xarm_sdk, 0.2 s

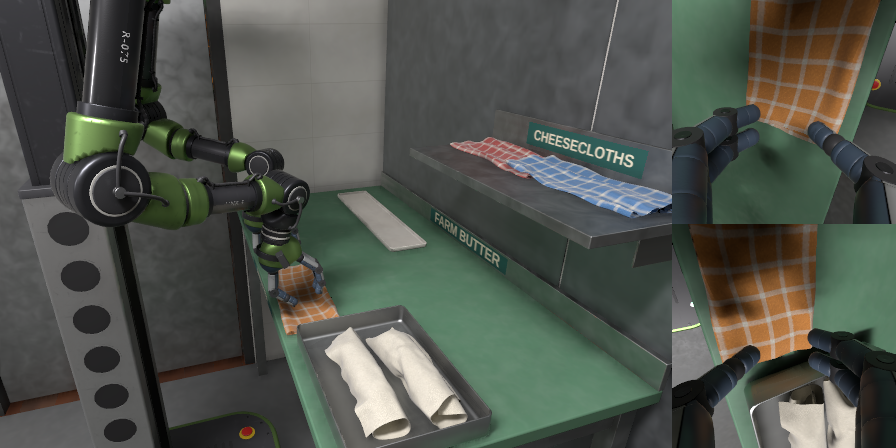R 291 -117 874, 42 0 -91, 91 0 42, 42, tips 0 -30 146, 12 29 147, -12 29 147. L 292 99 874, 42 0 -91, -91 0 -42, 42, tips 0 30 146, 12 -29 147, -12 -29 147. Base. Camera 95 -953 1393, 28 88 -39, 95 -31 -1
right.set_servo_cartesian([291.3, -117.1, 874.2, 155.0, -0.1, 89.9])
right.set_gripper_position(281)
right.move_thumb(0.0, -29.9, 145.9)
right.move_index(11.5, 28.8, 146.9)
right.move_middle(-11.5, 29.1, 146.8)
left.set_servo_cartesian([291.9, 98.5, 874.2, -154.9, -0.1, -90.0])
left.set_gripper_position(281)
left.move_thumb(0.0, 29.8, 145.9)
left.move_index(11.5, -28.8, 146.9)
left.move_middle(-11.5, -29.0, 146.6)
base.move(0.0, 0.0, 0.0)

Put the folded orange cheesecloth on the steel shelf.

right.set_servo_cartesian([273.4, -117.7, 870.1, 152.4, 0.3, 89.9])
right.set_gripper_position(332)
right.move_thumb(0.0, -34.9, 145.9)
right.move_index(11.5, 33.8, 146.9)
right.move_middle(-11.5, 34.1, 146.9)
left.set_servo_cartesian([276.1, 97.9, 870.1, -152.4, 0.2, -90.0])
left.set_gripper_position(332)
left.move_thumb(0.0, 34.8, 145.9)
left.move_index(11.5, -33.8, 146.9)
left.move_middle(-11.5, -34.0, 146.6)
base.move(-0.1, 0.2, 0.0)
